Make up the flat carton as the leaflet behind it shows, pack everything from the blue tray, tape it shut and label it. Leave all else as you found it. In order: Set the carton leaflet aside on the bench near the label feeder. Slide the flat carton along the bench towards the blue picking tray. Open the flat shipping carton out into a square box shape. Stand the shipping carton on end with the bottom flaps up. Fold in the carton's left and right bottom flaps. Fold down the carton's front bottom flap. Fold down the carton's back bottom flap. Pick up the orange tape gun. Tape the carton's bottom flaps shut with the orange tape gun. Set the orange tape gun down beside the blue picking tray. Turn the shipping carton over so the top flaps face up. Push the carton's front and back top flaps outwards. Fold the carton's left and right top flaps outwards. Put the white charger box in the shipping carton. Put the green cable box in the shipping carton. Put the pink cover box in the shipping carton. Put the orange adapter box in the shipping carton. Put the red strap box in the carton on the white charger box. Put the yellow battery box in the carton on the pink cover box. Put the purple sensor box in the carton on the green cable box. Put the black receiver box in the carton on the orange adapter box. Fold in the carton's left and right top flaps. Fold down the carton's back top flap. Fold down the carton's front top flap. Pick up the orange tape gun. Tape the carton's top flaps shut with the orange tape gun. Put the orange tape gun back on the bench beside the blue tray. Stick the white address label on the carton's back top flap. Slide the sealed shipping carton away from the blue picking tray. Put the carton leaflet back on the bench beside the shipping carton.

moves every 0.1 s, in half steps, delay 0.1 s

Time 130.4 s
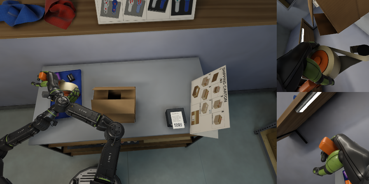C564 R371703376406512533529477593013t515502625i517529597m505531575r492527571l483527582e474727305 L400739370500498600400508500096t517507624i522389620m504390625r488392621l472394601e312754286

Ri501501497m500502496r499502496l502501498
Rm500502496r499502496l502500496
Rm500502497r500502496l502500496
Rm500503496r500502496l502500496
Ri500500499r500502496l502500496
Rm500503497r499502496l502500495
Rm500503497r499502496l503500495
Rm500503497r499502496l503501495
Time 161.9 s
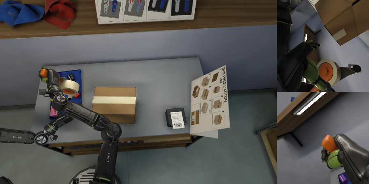C564 R372701380410517541536475590000t511553610i519534595m506538567r489532564l480530569e469730305 L403745350503501600400506503096t515530612i521377613m504376614r487376610l471382591e313705295

hold
hold
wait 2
R503496495 L504496497
hold
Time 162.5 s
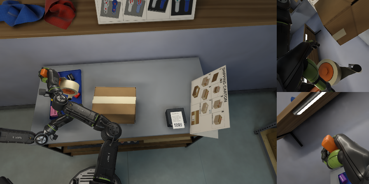C564 R372701379410517541536475590000t511553610i519534595m506538567r489532564l480530569e470730305 L404745350503500600400507503096t515530612i521377613m504376614r487376610l471382591e313705295

hold
hold
L497478523500498502500t500496503i500503503m500504504r500504503l500502502
L493460548499498504500t500498502i500502501m500501501
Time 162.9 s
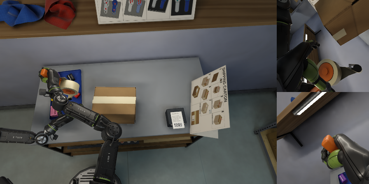C564 R373701379410517541536475590000t511553610i519534595m506538567r489532564l480530569e470730305 L404743352502500600400506502096t515529613i521378614m504377614r487376611l472382591e313704295

L491460554499500504500t500488506i500507503m500504501
L495470549501500504500t500498501i500502501m500502500e506482497
Re502494500 L498484545t501491504i500507503m500505502e510490503
L502494540t500504498i500498500m500500502
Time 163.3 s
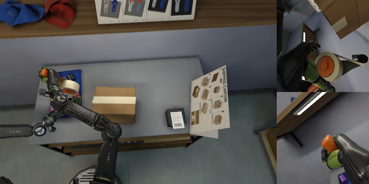C564 R373701379410517541536475590000t511553610i519534595m506538567r489532564l480530569e470730305 L402737363502500600400504502096t515522617i521382616m504380616r487380613l472384593e314699294

L501498538t500497501i500501500m500501500
L503498534t500488504i500505502m500503501
L503496520t500503499i500498500m500499500
L501496504500500500500i500496499
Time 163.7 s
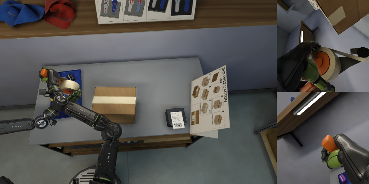C564 R373701380410517541536475590000t511553610i519534595m506538567r489532564l480530569e470730305 L402737371502500600400504502096t515516619i521386618m504383617r487380613l472384593e315701295

Li500495498
hold
Lt500499501i500506504m500506504r500504503l500505504
L502498498t500495503i500505504
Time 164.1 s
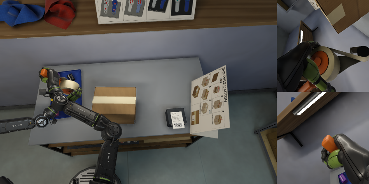C564 R373701379410517541536475590000t511553610i519534595m506538567r489532564l480530569e470730305 L402737371502500600400504502096t515525616i521381616m504380617r487380613l472384593e315701295

Li500505504r500504503l500505504
Lm500506503r500505503l500509506
Li500501500m500506503r500505503l500508505
Lt500498501r500505503
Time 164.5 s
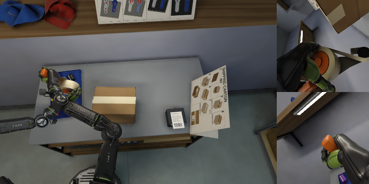C564 R373701380410517541536475590000t511553610i519534595m506538567r489532564l480530569e470730305 L402737371502500600400504502096t515520619i521386620m504389623r487387618l472397603e315701295

Lt500498501m500505502r500504503l500504502
Lt500494503m500499500r500504503l500505502
Lm500499500r500505502l499501500
Lt500495503r500506501
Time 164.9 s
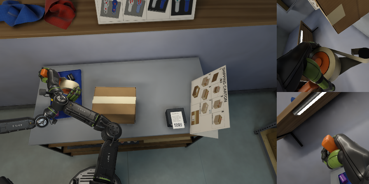C564 R372701379410516541536475590000t511553610i519534595m506538567r489532564l480530569e470730305 L402737371502500600400504502096t515516621i521386620m504390624r487392621l473404606e315701295

Lt500494502i500503502m500503501r500502500l499492496
R503496495 Lt500480504i500510504m500507501
Lt501465504i499517505m500511501r500502501
Rm500503497 Lt501460505i499519505m500513502r501506502
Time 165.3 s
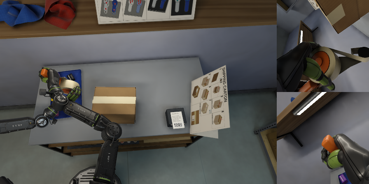C564 R373701380410516541536474590000t511553610i519533595m506538567r489532564l480530569e470730305 L402737371502500600400504502096t515515621i521388621m503389624r487392621l472397603e315701295

Li499520505m501518502r501506502l500502501
Lt500465503i499521506m501520502r501510502l500502501
Rm500502496 Ll500501500
Rm500502495 Lm501519502l499498499
Rm500501494
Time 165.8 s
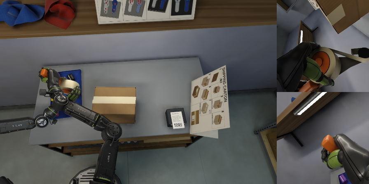C564 R373701379410516540536474590000t511553610i519533595m505538567r489532564l480530569e470730305 L402737371502501600400504502096t515511623i521392622m503392625r487395622l472396602e315701295

Li499519505m501517502l500497498
Lt500461504l501500500
R501498496498502500500t506511494i499496496m500501498r499500497
Rt502504498i500498499m500501499r500500498l501500500 Ll499500500
Rt499499500i501501501m500501500r500501500l499501501 Li498519505l499501501
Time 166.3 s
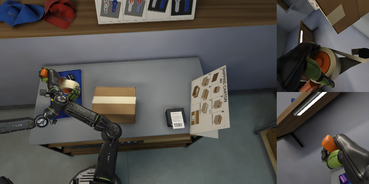C564 R373701380410515541536474590000t510552610i520533595m505538567r489532565l480530569e469731305 L402737371502501600400503502096t515512623i522391622m504392625r487395622l472396603e315701295

Rt499497500i501503502m500502501r500502501l499501501 Lm501516501l500502501
Rt499496500i501505503r499503502l499501501 Ll500503501
Rt501471512i502532525m500519537r499522539l499518530 Ll500501501
Rt504444513i502557530m499558554r499563554l496559538 Ll500497498
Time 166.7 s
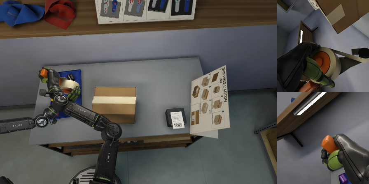C564 R373701379410516541536474590000t509544613i521541603m505539575r489534574l478532577e470730305 L402737371502500600400504502096t516511623i522391622m504392625r487395622l472399604e315701295

Rt509433505i501571519m499567549r499570547l494578521
Rt504458499i500541505m499543522r499549520l493569493
Rt502486498i499516498m500520503r500520501l499525491 Lt496461503l500498499
Rt500503502i499501500m500506501r500506500l500501500
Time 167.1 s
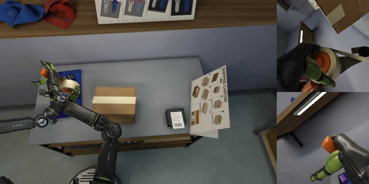C564 R373701379410517541536475590096t515484622i521604625m504600625r488600622l471611598e470730305 L402737372502501600400504502096t517511624i521391622m504392625r487396622l472395601e315701295

Rt501504502m500507500r500506499l501493505
Rt500502501m500504500r500505499
Lt494462503m501517502l500501501
hold
Rm500501500
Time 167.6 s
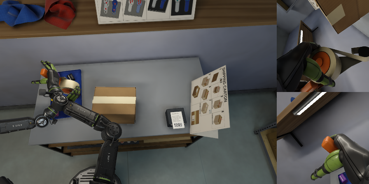C564 R373701379410517541536475590096t515488623i521605624m504606625r488606621l472605602e470730305 L402737372502501600400504502096t517511623i521391622m504392625r487396622l472395602e315701295

Ri500501500 Lt494461503i499519505m502517501l500502501
hold
R505498495 Lt493462503l500502501
R527496488503498504500 Ll499502501
R554494482505496509500e549518487
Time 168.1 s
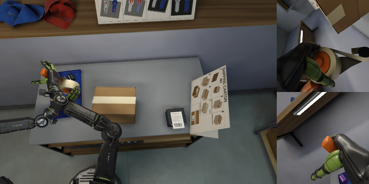C564 R373701379410516541536475590096t515487623i521605625m504606625r488606621l472605602e472731305 L402737371502500600400504502096t515511623i522391622m504392625r488395622l473400604e315701295

R575490475505498509500e568516480
R586488468503498506500
R594490464
R594484462
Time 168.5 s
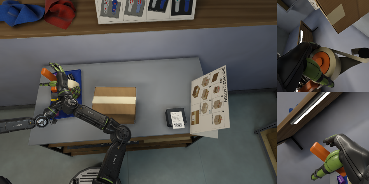C564 R390700374409510540536474590096t515487623i521605625m504606625r488606621l472605602e489734299 L402737372502501600400504502096t514511623i522391622m504392625r488395622l472402606e315701296

R561488473e555494476
R521494489e521494491
Re502496500 Lt496462503i498518504m501517501r501509502l500497499
hold
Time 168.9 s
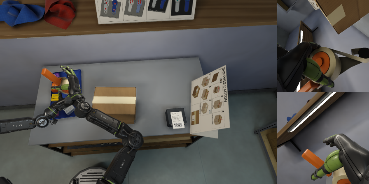C564 R401698370409510540536474590096t515487623i521605625m504606625r488606621l472605602e496733296 L403737371502500600400504502096t514511623i522391622m504392625r488395622l472402606e315701296

R501498496500500502500 L497498496498498498500
R537494473491506507500 L493512481488488488500t497462503i498516504r501508502l500501500
R577490447481512511500e560494465 L487526465476476475500l499500500
R589510429478514513500e576502449 L484536458469470470500l499496498
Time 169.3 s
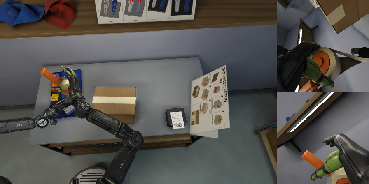C564 R409697365410509543541482589096t515487623i521605625m504606625r488606621l472605602e503733292 L400741368493510599401513492096t515511623i521392622m505392625r488395622l472401605e315702296

R580540422478512513500e566518442 L484538458467470470500
R566564424480510513500e561534435 L481540462467470470500
R554580428483510510500e557540429 L477540465467468470500
R542588429485508510500e550540426 L477538465467468470500i499515504m500517501l500502501
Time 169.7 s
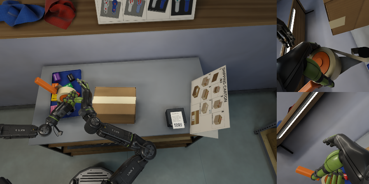C564 R423708351413508549549498587096t515487623i521605625m504606625r488606621l472605602e517739278 L396750361478535591410528468096t515511623i521392622m505392625r488395622l472396603e316707297

R537592430487506510500e544536423 L479538463467470470500
R531598433487506508500e536534424 L477538463467470468500l500501500
R525596438489506508500e530532427 L475536463467468468500l500498499
R515562462 L475538463467468470500
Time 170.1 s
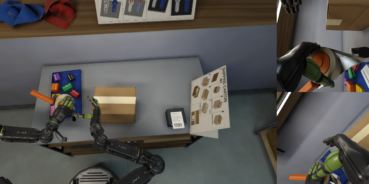C564 R432731336416507553554511583096t515487623i521605625m504606625r488606621l472605602e526746261 L390761352470565569431536437096t515511623i521392622m504392625r488395622l472397603e315713297

R502520486 L477538465467470470500t497462503l500497499
L475538467469470470500l500501500e485520494
R496498499 L473540465467468470500
L473540465467468470500l500503502
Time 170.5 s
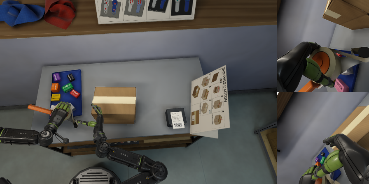C564 R433734334416507554554512583096t515487623i521605625m504606625r488606621l472605602e526747259 L385772343474586543457530415096t515511623i521392622m504392625r488395622l472399604e312718296

L473538465467470470500
L473538465467470470500
L473540463467470470500
L471542466469470468500
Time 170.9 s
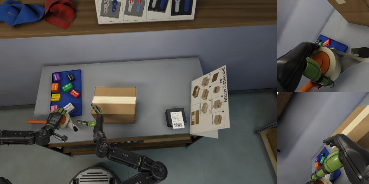C564 R433734334416507553554512583096t515487623i521605625m504606625r488606621l472605602e526747259 L380782335489598515484514402096t514511623i521392622m504392625r488395622l472400604e306725292

L471540468469470470500e466520473
L481524478479480483500t499462503m501518501r500508502l500501500
hold
L502496498500500500500
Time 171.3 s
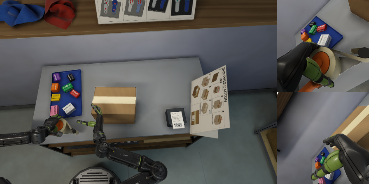C564 R432734334416507553554512583096t515487623i521605625m504606625r488606621l472605602e526747259 L376788330502600500500500400096t514511623i521392622m504392625r487395622l472401605e301729288

L502494498r501509502l500494497
R500498498
hold
R498498498 L498494498l500501500
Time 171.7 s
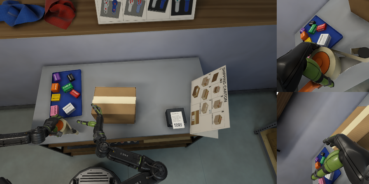C564 R433734334416507553554512583096t515487623i521605625m504606625r488606621l472605602e526747259 L377788330502600500500500400096t514511623i521392622m504392625r487395622l472395602e301728288

L496494499
R498498498
Lt500463503i499514504l500498499
hold
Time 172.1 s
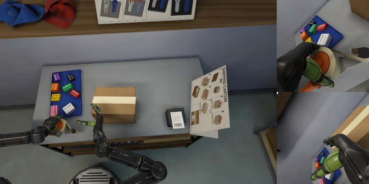C564 R432734334416507553554512583096t515487623i521605625m504606625r488606621l472605602e526747259 L376788330502600500499500400096t514511623i521392622m504392625r487395623l472397602e301728288

R500498498
L500510498498498502500
L502544498495496505500
L502560498495496507500
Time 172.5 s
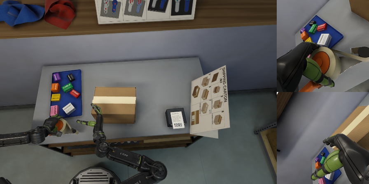C564 R432734334416507553554512583096t515487623i521605625m504606625r488606621l472605602e526747259 L376790330501600499500499400096t515510623i521391622m504392625r487395623l472395601e302731288

L500548498
L500526498500498502500
hold
L499500496
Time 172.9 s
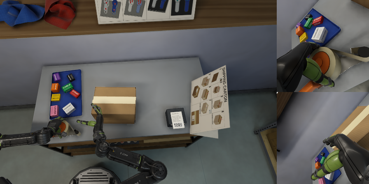C564 R432734334416507553554512583096t515487623i521605625m504606625r488606621l472605602e526747259 L377800330499600497503497400096t515510623i521391622m504392625r487395623l472395601e304735289

hold
hold
Lt499480504i500508503m500510502r500505501
Lt500498500i500501500m500501500r500501500
Lt500502500i500498499m500498499r500498499l500498499
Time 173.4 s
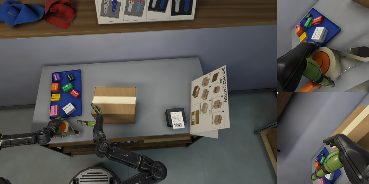C564 R432734334416507553554512583096t515487623i521605625m504606625r488606621l472605602e526747259 L377800330499600497503497400096t515512623i521390622m504392625r487395622l472395601e304735289

Lt500502499i500497497m500496497r500496498l500496497
Lt500506498i500490494m500493495r500492496l500492494
Lt500515491i500483487m500489491r501490493l500490492
Lt499515491i500488492m500491494l500493494
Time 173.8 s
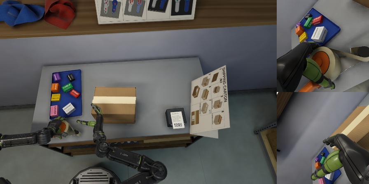C564 R432734334416507553554512583096t515487623i521605625m504606625r488606621l472605602e526747259 L377800330498600497503497400096t515523618i521377613m504382618r488386617l473386595e304735289

Lt499509494i500497498r500491494l500496496
Lt500501498i500505504l499498498
hold
hold
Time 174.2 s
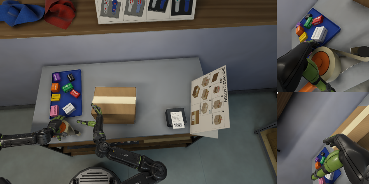C564 R432734334416507553554512583096t515487623i521605625m504606625r488606621l472605602e526747259 L377800330498600497503497400096t515527614i521380615m504379616r487379613l472383592e304735289

Li500501501l500499499
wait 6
L500500498
L500502498
hold
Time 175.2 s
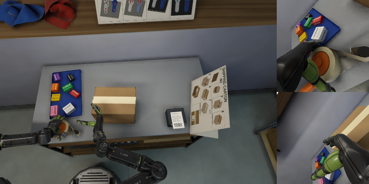C564 R432734334416507553554512583096t515487623i521605625m504606625r488606621l472605602e526747259 L377800330498600497503497400096t515526614i521380615m504379616r487379613l472383592e304735289

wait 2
Rt503502501i500503499
Rt528519502i501512495m500507499r499503500
Rt554549492i503526485m500518496r498513496l498503498
Rt557578472i505532478m500532488r497523489l494507495
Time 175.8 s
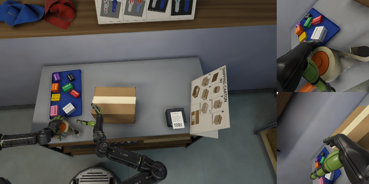C564 R432734334416507553554512583096t530496625i521612622m504610625r487608621l472605602e526747259 L377800330498600497503497400096t515526614i521380615m504379616r487379613l472383592e304735289

Rt525590455m500538480r496529482l491514488
Rt491573458i503514487l490516485
Ri501505494m500514488r498510492l493511489
Rt482518490i501501498m500505494r499508492l496506493
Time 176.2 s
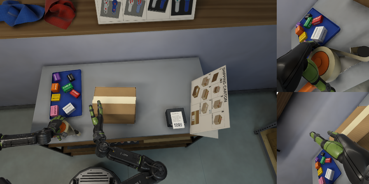C564 R432734334416507553554512583032t565598577i526638603m504651605r483639604l462618591e526747259 L377800330498600497503497400096t515526614i521380615m504379616r487379613l472383592e304735289

Rt490506498i501504496l498504496
R497498496t495503499i501506493 L498482498e498486502
R495498493 L498448498e497468505
R493498493i500503496e492514501 L502422498500500498500e492458503
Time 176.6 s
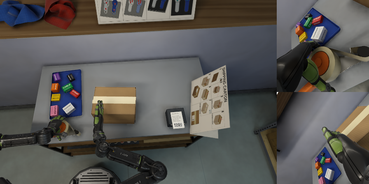C564 R432734334416507554554512583028t556604575i527641600m504653602r483644598l461621588e526748259 L377798330498600497503497400096t515526614i521380615m504379616r487379613l472383592e304732289

R495498495i500500499l500501498 L506416499499500494500e492462501
Rl500502497 L514420500500498484500e492470497
Rt501499500i500500499l500501498 L530430500502494469500e485482492
Ri500504495 L543436502502492455500
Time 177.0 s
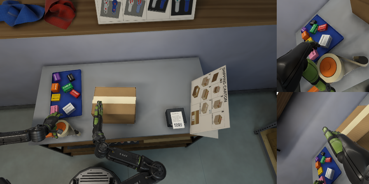C564 R432734334416507553554512583027t556604574i526639602m504653602r483645598l460623585e525749259 L380780330507600497504497400096t515526614i521380615m504379616r487379613l472383592e301725289

Rt500499500 L545440504501490449500
Rt500501500 L539444505501490449500
L529446508503488449500
L520450511503484447500
